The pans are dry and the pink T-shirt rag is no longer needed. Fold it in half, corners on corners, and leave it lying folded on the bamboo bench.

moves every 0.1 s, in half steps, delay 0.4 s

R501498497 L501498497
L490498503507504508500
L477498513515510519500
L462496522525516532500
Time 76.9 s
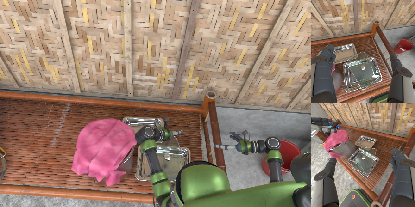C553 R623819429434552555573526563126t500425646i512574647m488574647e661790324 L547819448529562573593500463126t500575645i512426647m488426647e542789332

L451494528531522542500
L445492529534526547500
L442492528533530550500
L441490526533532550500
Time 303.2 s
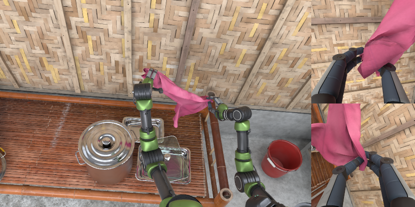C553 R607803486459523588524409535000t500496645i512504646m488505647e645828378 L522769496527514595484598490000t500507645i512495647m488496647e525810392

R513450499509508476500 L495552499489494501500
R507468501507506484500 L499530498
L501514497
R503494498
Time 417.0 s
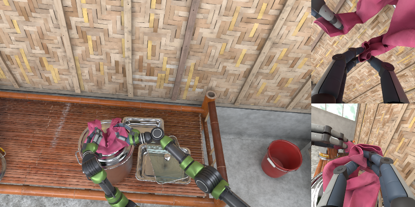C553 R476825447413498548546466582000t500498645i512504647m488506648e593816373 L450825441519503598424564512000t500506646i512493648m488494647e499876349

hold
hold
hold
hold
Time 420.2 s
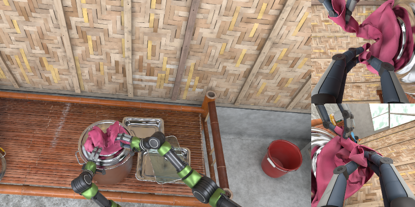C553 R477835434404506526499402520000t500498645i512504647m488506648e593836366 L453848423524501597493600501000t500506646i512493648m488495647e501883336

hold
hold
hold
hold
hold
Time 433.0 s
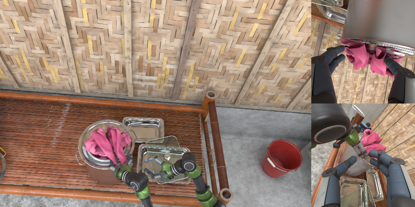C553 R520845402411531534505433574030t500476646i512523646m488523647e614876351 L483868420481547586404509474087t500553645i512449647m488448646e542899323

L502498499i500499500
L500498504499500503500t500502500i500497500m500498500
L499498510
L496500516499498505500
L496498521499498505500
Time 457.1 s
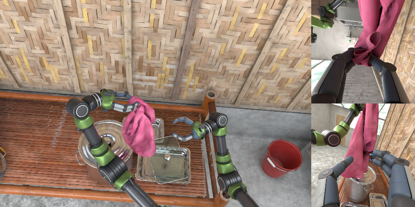C553 R553794431401486503508459591037t500473644i512527646m488528646e631851384 L501738425598518495505500600000t500508645i512492648m488492648e480799376

R502504503541504511500t500494502 L510496490501512497500
R502502503542502508500 L510496490501512497500
R502502503542502508500 L510496490501512497500
R503502505542502508500 L510498490499510498500
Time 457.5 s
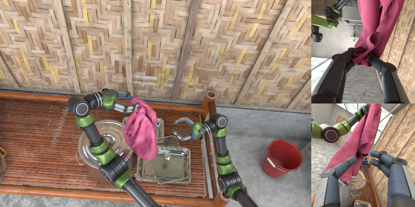C553 R553795432402478501513442580036t500473645i512527646m488526646e632853383 L502738424598516489511500599000t500508645i512492648m488492648e481799377

R503502505541502507500 L508498491499510498500
R501502506542500506500 L508498491499510498500
R500502504541498504500 L509496492501510497500
R500502504543498503500 L510496490501510497500
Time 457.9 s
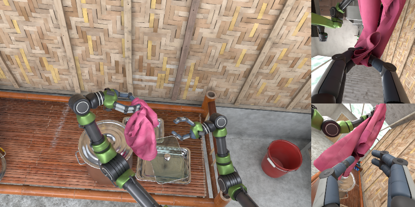C553 R553795433404473496518425564040t500471645i512528646m488527647e632852383 L503738422597515482518500598000t500508645i512492648m488492648e482798378

R500502504541496504500 L510496490500510500500
R499502507543496503500 L508498491500510500500
R498502508543494503500 L508496491500510500500
R498502508542492501500 L508498491499510498500
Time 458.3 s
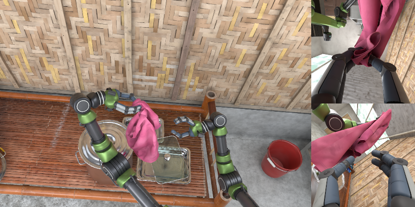C553 R553796434405472488521412543040t500471645i512528646m488527647e632851385 L504738421596513476524500597000t500508645i512492648m488492649e483798379

R497502506539490501500 L508498491499510498500
R496502505538490499500 L508498491499510498500
R496502505534490499500 L508498491500508500500
R498500504527492499500 L507496492500506500500
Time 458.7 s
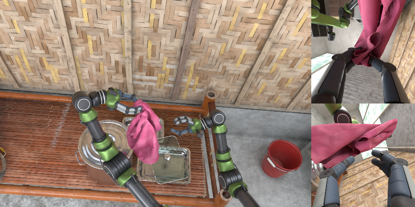C553 R552797436406475477521404517040t500471645i512528646m488527647e631847386 L506738420594513470530500595000t500508645i512492648m488492649e484797380

R499500503516494500500 L505496493502504499500
L504498495
hold
hold
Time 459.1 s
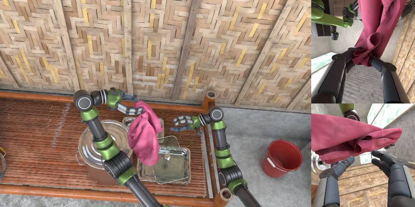C553 R551798437408481467520402500040t500471645i512528646m488527647e630842388 L506738419593512466535500594000t500508645i512492648m488492649e485797380

hold
hold
hold
hold
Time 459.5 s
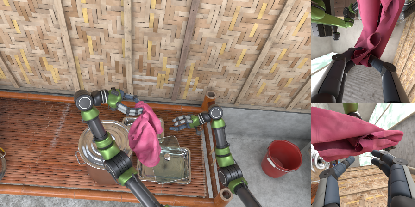C553 R551798437408481466520402498040t500471645i512528646m488527647e630840389 L507738419593512465535500594000t500508645i512492648m488492649e485797381

hold
hold
hold
hold
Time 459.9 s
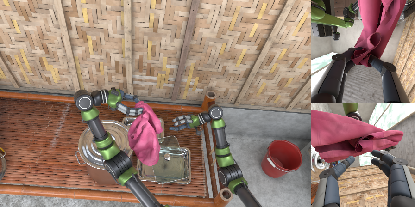C553 R551798437408481466520402498040t500471645i512528646m488527647e630840389 L507738419593512465535500594000t500508645i512492648m488492649e485797381

hold
hold
hold
hold
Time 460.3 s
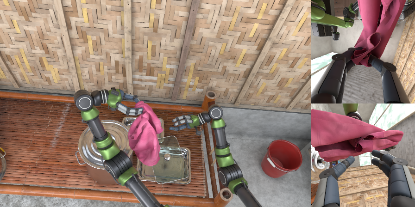C553 R551798437408481466520402498040t500471645i512528646m488527647e630840389 L507738419593512465535500594000t500508645i512492648m488492649e485797381

hold
hold
hold
hold
R502498496498500501500t500499500m500501500
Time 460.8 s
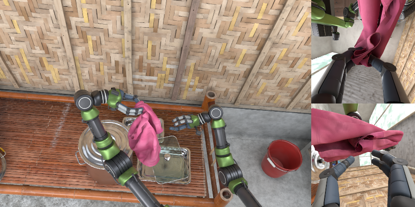C553 R551798437408481466520402498040t500471645i512528646m488527647e630840389 L507738419593512465535500594000t500508645i512492648m488492649e485797381

R501496493482504501500t500491500i500509500m500510500
R499494489465508499500t500482500i500518500m500518500
R497492486447510500500t500480500i500521500m500521500
R496490484439510498500
R496492484434508496500
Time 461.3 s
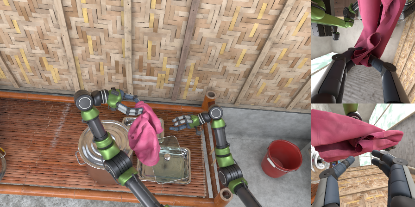C553 R551798437408481466521402499041t500470645i512528646m488528647e630841389 L507738419593512465535500594000t500508645i512492648m488492649e485797381

R495488482433506495500
R495488482432502493500i500501500
R495486482432498490500
R494486485432494490500
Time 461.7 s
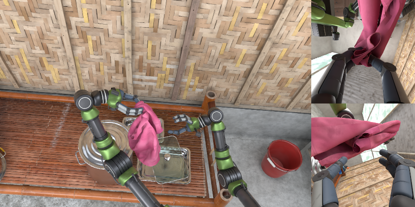C553 R550796435406473479520406528082t500450646i512549647m488549647e630847386 L507738419593512465535500594000t500508645i512492648m488492649e485797381

R494484485433490488500
R494484485434488485500
R493484483436486484500
R491484484435486482500
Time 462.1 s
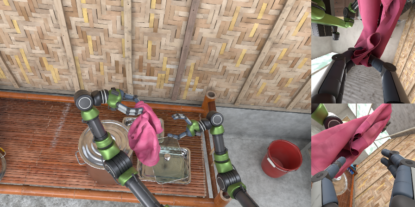C553 R549795433404472492517424563084t500449646i512550647m488550647e629849384 L507738419593512465535500594000t500508645i512492648m488492649e485797381

R490484487436484484500
R487486489436484484500
R485488490436484484500
R485488490436484484500
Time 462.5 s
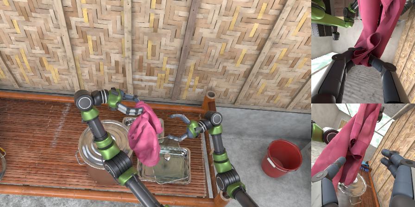C553 R547792431402480495504458591084t500449646i512551647m488550647e628847385 L507738419593512465535500594000t500508645i512492648m488492649e485797381

R485488490438486485500
R486490492445488488500
R487492494457492493500
R493494495472496495500
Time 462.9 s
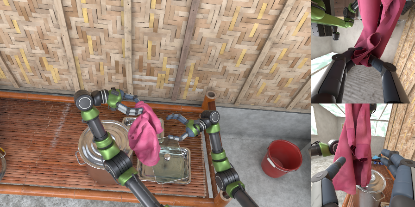C553 R545790429401487492494491599084t500449646i512551647m488550647e626845385 L507738419593512465535500594000t500508645i512492648m488492649e485797381

hold
hold
hold
hold
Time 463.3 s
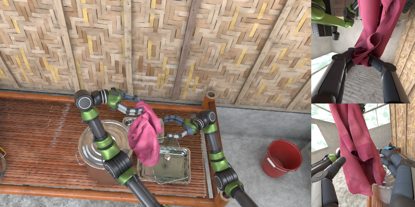C553 R542789428401491489487523597084t500449646i512551647m488550647e624845385 L507738419593512465535500594000t500508645i512492648m488492649e485797381

R492498498501496502500
R480498498501492502500
R462496498501486502500
R453496499501482502500
R455494498499482503500
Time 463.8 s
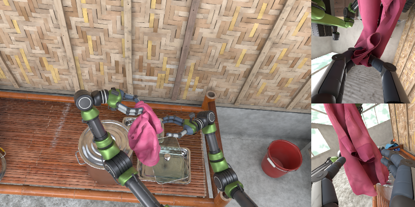C553 R542789428401491489487526596084t500449646i512551647m488550647e624845385 L507738419593512465535500594000t500508645i512492648m488492649e485797381

R464496497499486503500
R479496496500492500500
hold
hold
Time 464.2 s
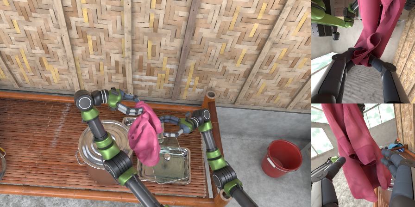C553 R534789428403490479477526594084t500449646i512551647m488550647e619836386 L506738419593512465535500594000t500508645i512492648m488492649e485797381

R502498496500500500500
hold
Rt500502500i500498500m500498500
Rt500505500i500495500m500495500
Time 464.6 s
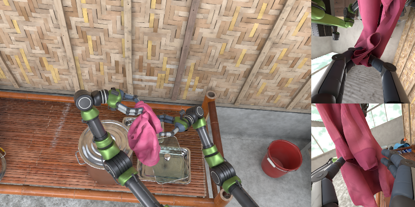C553 R531788428404490476474526593084t500449646i512551647m488550647e617831387 L507738419593512465535500594000t500508645i512492648m488492649e485797381

hold
R501498497t500505500i500495500m500495500
Rt500505500i500495500m500495500
Rt500505500i500495500m500495500
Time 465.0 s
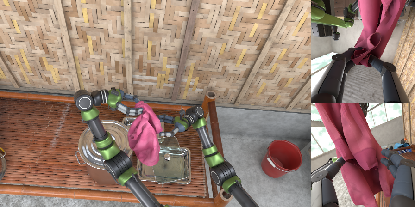C553 R531788428404490476474526593081t500451646i512549647m488549647e617831387 L507738419593512465535500594000t500508645i512492648m488492649e485797381

Rt500505500i500495500m500495500
Rt500505500i500495500m500495500
Rt500505500i500495500m500495500
Rt500505500i500495500m500495500
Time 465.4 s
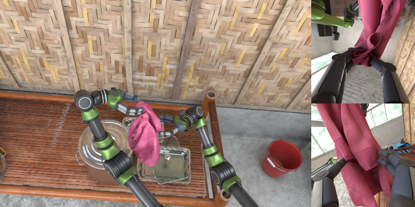C553 R531788428404490476474526593069t500457646i512543647m488543647e617831387 L507738419593512465535500594000t500508645i512492648m488492649e485797381

Rt500505500i500495500m500495500
Rt500505500i500495500m500495500
Rt500505500i500495500m500495500
Rt500505500i500495500m500495500
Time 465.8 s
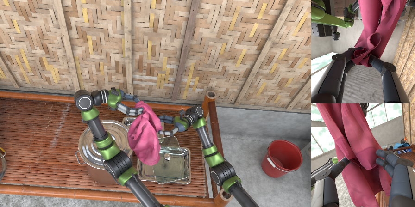C553 R531788428404490476474526593056t500464646i512536647m488536647e617831387 L507738419593512465535500594000t500508645i512492648m488492649e485797381

Rt500505500i500495500m500495500
Rt500505500i500495500m500495500
Rt500505500i500495500m500495500
Rt500505500i500495500m500495500
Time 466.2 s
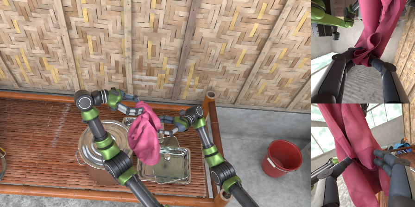C553 R531788428404490476474526593046t500469646i512532647m488531647e617831387 L507738419593512465535500594000t500508645i512492648m488492649e485797381

Rt500505500i500495500m500495500
Rt500505500i500495500m500495500
Rt500505500i500495500m500495500
Rt500505500i500495500m500495500
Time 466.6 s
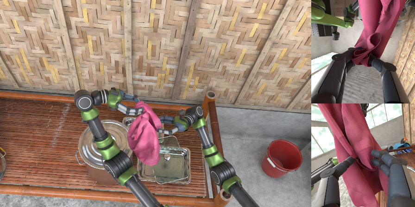C553 R531788428404490476474526593032t500475646i512525647m488525647e617831387 L507738419593512465535500594000t500508645i512492648m488492649e485797381

Rt500505500i500495500m500495500
Rt500505500i500495500m500495500
Rt500505500i500495500m500495500
Rt500505500i500495500m500495500
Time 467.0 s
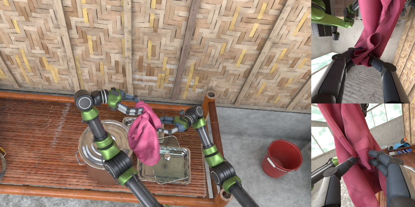C553 R531788428404490476474526593021t500482646i512519647m488519647e617831387 L507738419593512465535500594000t500508645i512492648m488492649e485797381

Rt500505500i500495500m500495500
Rt500505500i500495500m500494500
Rt500506500i500495500m500494500
Rt500506500i500495500m500494500
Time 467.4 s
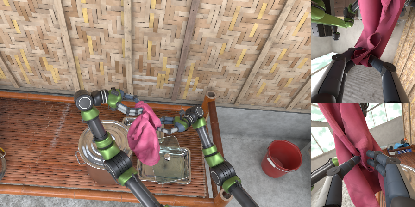C553 R531788428404490476474526593009t500488646i512513647m488513647e617831387 L507738419593512465535500594000t500508645i512492648m488492649e485797381

Rt500506500i500494500m500494500
Rt500506499i500494499m500493499
Rt500503499i500493499m500492499
Rt500505498i500496498m500495498
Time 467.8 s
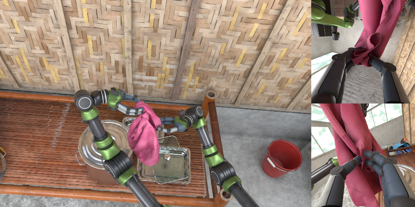C553 R531788428404490476474526593000t500493646i512509647m488508647e617831387 L507738419593512465535500594000t500508645i512492648m488492649e485797381

Rt500517491i500487494m500487493
Rt500527484i500480489m500479488
Rt500532479i500475486m500474485
Rm500475486
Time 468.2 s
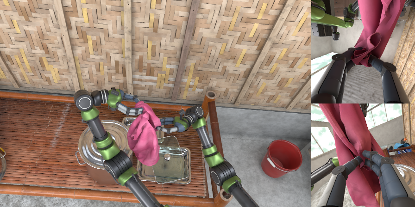C553 R531788428404490476474526593000t500493647i512507648m488506649e617831387 L507738419593512465535500594000t500508645i512492648m488492649e485797381

R501498497t500530480
R498498497i500477487
R497498495
R495498496
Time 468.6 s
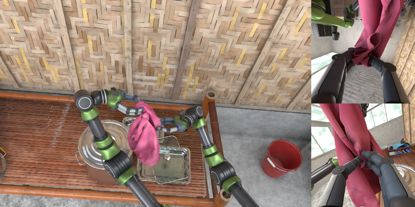C553 R531788428404490476474526593000t500495646i512505647m488506647e617831387 L507738419593512465535500594000t500508645i512492648m488492649e485797381

R495498496
R495498496
R495498496
R495498496
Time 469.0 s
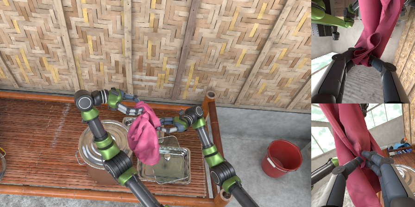C553 R530788428404490476474526593000t500495646i512505647m488506647e617831387 L507738419593512465535500594000t500508645i512492648m488492649e485797381

R495498496
R495498496
R495498496
R495498496
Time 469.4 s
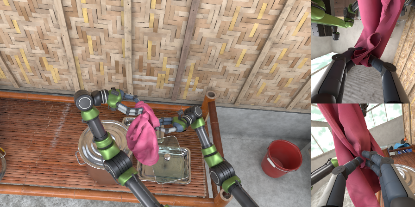C553 R529788428404490476474526593000t500495646i512505647m488506647e616830386 L507738419593512465535500594000t500508645i512492648m488492649e485797381

hold
R500498496
R501498497
hold
